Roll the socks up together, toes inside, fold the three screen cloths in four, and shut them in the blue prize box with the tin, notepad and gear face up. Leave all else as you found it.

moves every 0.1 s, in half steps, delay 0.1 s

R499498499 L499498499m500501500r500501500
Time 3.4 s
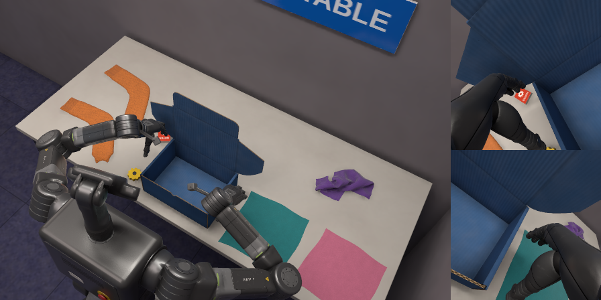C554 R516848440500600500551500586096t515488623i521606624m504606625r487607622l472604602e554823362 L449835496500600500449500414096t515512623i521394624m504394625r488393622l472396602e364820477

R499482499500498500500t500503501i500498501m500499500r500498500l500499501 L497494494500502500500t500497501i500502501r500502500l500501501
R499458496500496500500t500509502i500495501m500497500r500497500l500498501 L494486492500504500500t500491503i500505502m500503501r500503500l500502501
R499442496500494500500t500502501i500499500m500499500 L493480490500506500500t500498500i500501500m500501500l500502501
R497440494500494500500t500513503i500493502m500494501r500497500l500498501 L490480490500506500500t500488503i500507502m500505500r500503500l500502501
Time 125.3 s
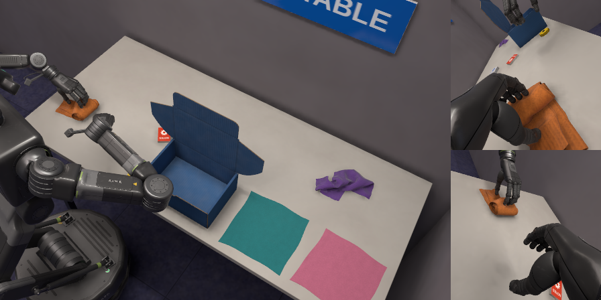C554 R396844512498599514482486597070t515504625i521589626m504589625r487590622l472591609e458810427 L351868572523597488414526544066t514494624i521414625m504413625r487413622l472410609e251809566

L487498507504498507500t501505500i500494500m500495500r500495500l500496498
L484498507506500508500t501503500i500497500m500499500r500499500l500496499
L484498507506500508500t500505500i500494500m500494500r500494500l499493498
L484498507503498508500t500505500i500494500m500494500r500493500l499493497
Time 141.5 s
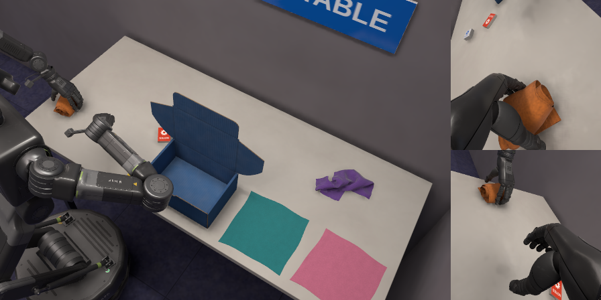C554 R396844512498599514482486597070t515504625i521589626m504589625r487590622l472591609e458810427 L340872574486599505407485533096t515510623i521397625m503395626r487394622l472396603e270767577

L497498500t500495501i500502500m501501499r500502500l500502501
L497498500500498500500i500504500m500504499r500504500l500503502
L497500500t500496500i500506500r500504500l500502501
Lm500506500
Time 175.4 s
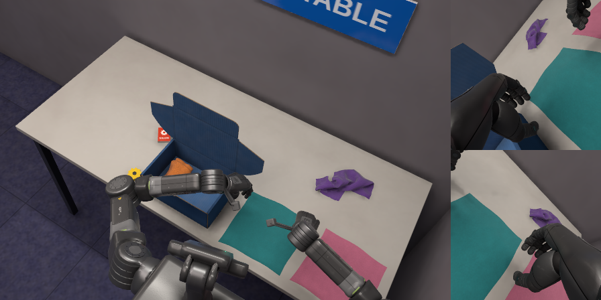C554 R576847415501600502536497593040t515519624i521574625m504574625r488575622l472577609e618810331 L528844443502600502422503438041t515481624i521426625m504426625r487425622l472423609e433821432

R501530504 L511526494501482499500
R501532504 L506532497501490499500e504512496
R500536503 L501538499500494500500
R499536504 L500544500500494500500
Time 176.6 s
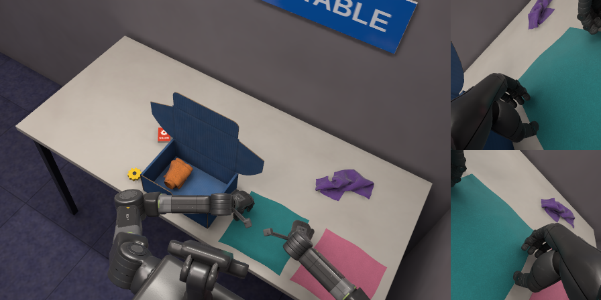C554 R576868417501600503537496593040t515519624i521574625m504574625r488575622l472577609e615819330 L531868443503600503433504425041t515481624i521426625m504426625r487425622l472423609e435832427

hold
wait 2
R499498499 L499498501
hold
hold
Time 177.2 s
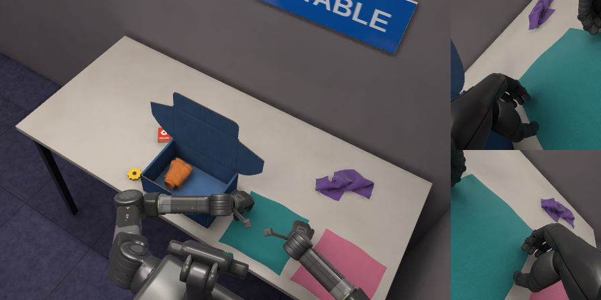C554 R576868417501600503537496593040t515519624i521574625m504574625r488575622l472577609e615819330 L531868443503600503433504425041t515481624i521426625m504426625r487425622l472423609e435832427

hold
R497512500 L499512501
R497524500e497506500 L499526501
R497528497 L499530501
R499522499 L500522500
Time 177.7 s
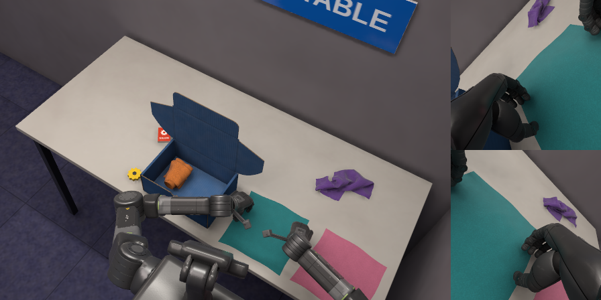C554 R575872417501600503537496593040t515519624i521574625m504574625r488575622l472577609e615820330 L531872444503600503433504425041t515481624i521426625m504426625r487425622l472423609e434833425

R499516499 L499516499
R499510499 L500510497
R500506497 L500506497
R501504499 L499506499t500499500
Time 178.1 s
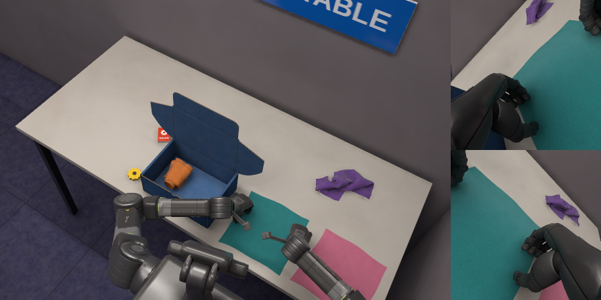C554 R575874418501600504537496593040t515519624i521574625m504574625r488575622l472577609e614821330 L531874444503600503433504426041t515481624i521426625m504426625r487425622l472423609e434834425

R501504499
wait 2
Rt500501500i500499500r500495500l500495500 Lt501498500i500501500m500501500r500504500l500505500
Rt501506500i500497500m500498500r500494500l500494500 Lt501493499i500504499m500502499r500506500l500507500
Rt501511498i500494499m500497499l500495500 Lt501488498i500506499m500503499
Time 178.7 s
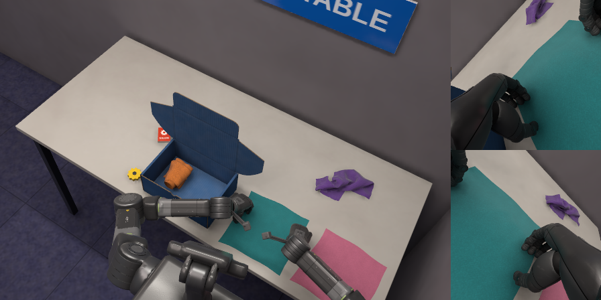C554 R575874418501600503537496593040t515520624i521574625m504574625r488572622l472574609e614821330 L531874443503600503433504426040t515481624i521426625m504426625r487428622l472425609e434834425

Rt501515497i500493499m500496499r500497500l500497500 Lt501485497i500507499m500504499r500503500
Rt501510498m500497499r500497500l500497500 Lt501491499r500502500l500502500
Rt500507499i500495499m500496500r500497500l500497500 Lt501493499i500505500m500504500r500503500l500503500
Rt499492502i500503501m500502501r500501500l500501500 Lt499509503i500497501m500500501r500498500l500498500
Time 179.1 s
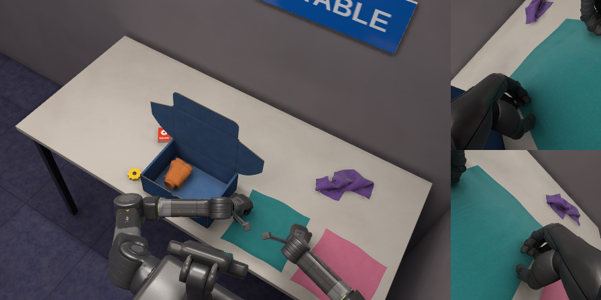C554 R575875418501600503537497593020t516533622i521567624m504570624r488567622l472570609e614821330 L531875444503600503433504426020t516467622i521434624m504430624r487432622l472430609e434834425

R499500499t499497502i500500501m500500501r500498500l500498500 Lt499508502i500497501r500499500l500499500
Rt500503500i500497500m500499500r500497500l500497500 Lt500502501i500501500m500500501r500503500l500503500
Rt501509498i500493498m500496499 Lt499505501i500501500m500502500r500501500l500501500
Rt500493501i500502500m500498500r500503500l500502500 Lt499506501m500502500
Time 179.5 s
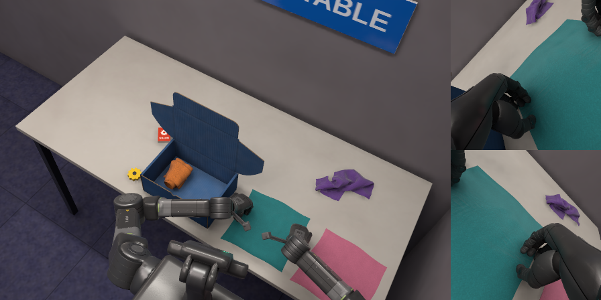C554 R575875418501600503537496593018t515534623i521565625m504569625r488565622l472567609e614821330 L531875444503600503433504425023t515469623i521433625m504431625r487434622l472432609e434834425

Rt499493502i500502501m500497501r500501500l500501500 Lt500504501r500501500l500501500
Rt500497502i500501501m500501501r500498500l500498500 Lt500498500i500502500r500504500l500504500
Rt500506499i500496499m500500499 Lt501492498i500505499m500502499
Rt501511497i500493498m500498499r500496500l500496500 Lt501489497i500507498m500503498r500503500
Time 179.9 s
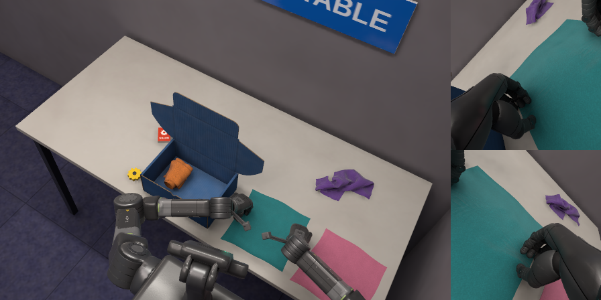C554 R575875418501600503537496593018t515533623i521565625m504567625r488565622l472566609e614821330 L531875444503600503433504425021t515469623i521434625m504432625r487436622l472434609e434834425

Rt501507498i500496499 Lt501490498m500504499l500502500
Rt499489503i500504502m500499501r500503500l500503500 Lr500502500
Rt499489503i500503502m500500501r500502500l500502500 Li500502500l500502500
Rt499495502i500503501m500501501r500498500l500498500 Lt500498499i500503500m500502500r500502500l500502500
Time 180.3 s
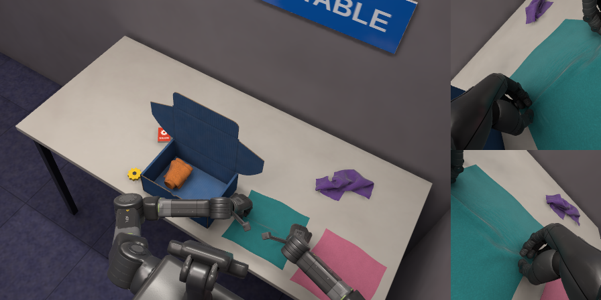C554 R575875418501600504537496593012t516537623i521562625m504565625r488564622l472566609e614821330 L531875444503600503433504425006t516459621i521440623m504437624r487438622l472436609e434834425

Rt500504499i500497499m500499499 Lt500498499r500502500l500502500
R500502497t501509498i500495498m500498499 Lt500499500r500502500l501502500
Rt501507499i500496499r500498500 Lt499501501i500500501
Rt501506498i500497499m500498500 Lt500498500i500502500m500501500r500501500l500501500
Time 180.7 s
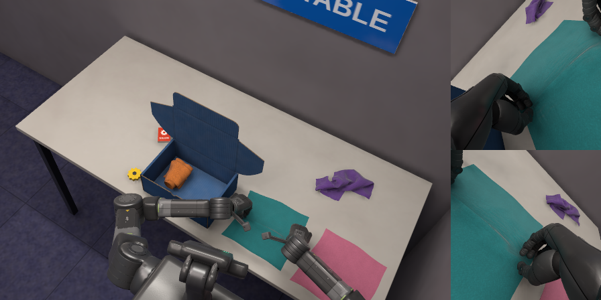C554 R575875417501600503537496593007t516540622i521560624m504564624r488561622l472563609e614822330 L531875444503600503433504425003t516458621i521442624m504438624r487441622l472439609e434834425

Rt500505498i500497499m500498500l500499500 Lt500497499m500502500r500501500l500501500
Rt500505498i500497499m500498500r500499500l500498500 Lt500496499i500503499m500502500r500502500l500502500
Lm500502500
Rm500499500 Lt500496499
Ri500497499r500499500 Li500504499m500501500r500501500l500501500
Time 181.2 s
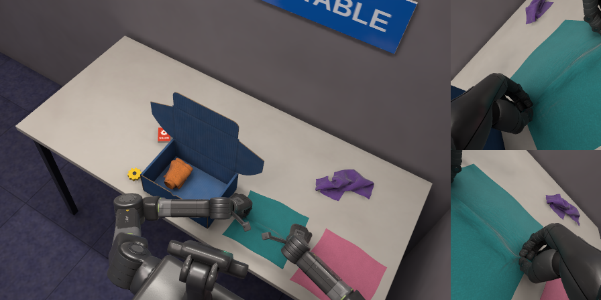C554 R575875418501600503537496593001t516544621i521559624m504561624r488559622l472561609e614822330 L531875444503600503433504425000t516457621i521442624m504441624r488443622l472441609e434834425

Lm500501500
Lt500496499r500501500
Lm500501500l500501500
Lt500495499r500501500
Lt500495498i499505499m500501500
Lr500501500l500501500
Rm500499500 Lt500495498m500502500
Lt500494498i500506498r500501500
Ll500501500
Ri500496499 Lr500501500
Lt500493498
Rt501506498i499495499m500499500 Lt501490496i500508497m500502499
Rt502515493i499490497m500496499l501499500 Lt502481491i499513495m500505498
Rt502519491i499488495m500495498r500499500 Lt502478489i499515494m500506497
Ri499487495l500499500
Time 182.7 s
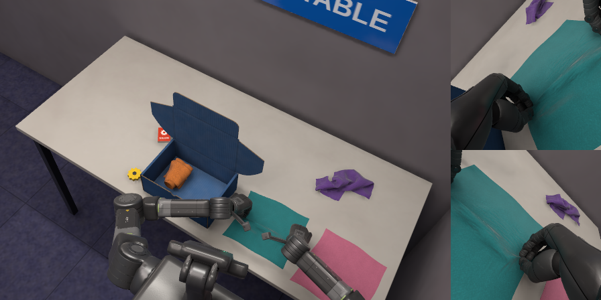C554 R575875418501600503537496593000t516545621i521558624m504559624r488558622l473560609e614822330 L531875444503600503433504425000t517456622i521442625m504444624r488446622l472444609e434834425

Rt502519490m500496498r500498500l500499500 Lt502478489r500501500l500501500
Ri500486495l500499500 Li499516494
Rm500495499l500499500 Lm501504499l500501500
Rt503519491l500499500 Lt502479489r500501500
Rm501495498 Li499517493l500501500
Rt502520490i498485494m501495498r500499500l500499500 Lt502479489
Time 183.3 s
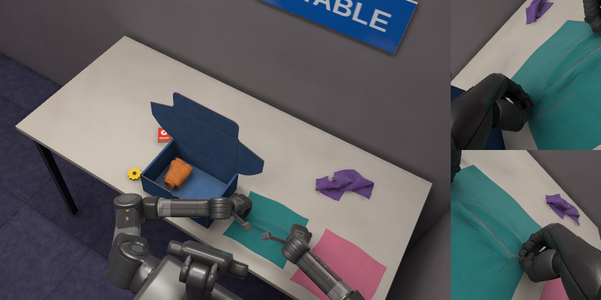C554 R575875417501600504537496593000t517546621i522559625m504558624r488556622l472558609e614822330 L531875444503600503433504425000t517455621i522442625m505446623r488447622l472445609e434834425

Rt502520490i498484494l500499500 Lm500504498
Rl500499500
hold
Rm500494498r500499500
R500498500 L500500497
R500494500l500499500 L500496497
R500488500t502521490 L501490499
